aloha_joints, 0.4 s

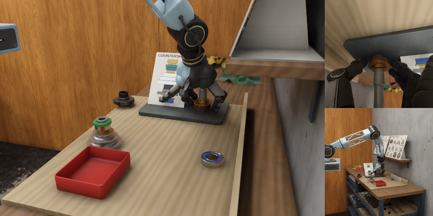R joints 3 65 44 95 -33 22 -128, 691 452 52, 1 47 -88, -100 9 4, 63, tips 0 -44 176, 30 127 154, 0 43 178, -30 42 178. Torso joints 649. Camera 960 -362 373, -42 83 -37, 89 45 -2
[0.047, 1.126, 0.763, 1.655, -0.578, 0.380, -2.230, 0.42, 0.000, -0.044, 0.176, 0.030, 0.127, 0.154, 0.000, 0.043, 0.178, -0.030, 0.042, 0.178, 0.649]

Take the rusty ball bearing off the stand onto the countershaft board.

[0.045, 1.126, 0.762, 1.655, -0.578, 0.381, -2.229, 0.37, 0.000, -0.039, 0.174, 0.030, 0.129, 0.153, 0.000, 0.041, 0.178, -0.030, 0.045, 0.179, 0.649]
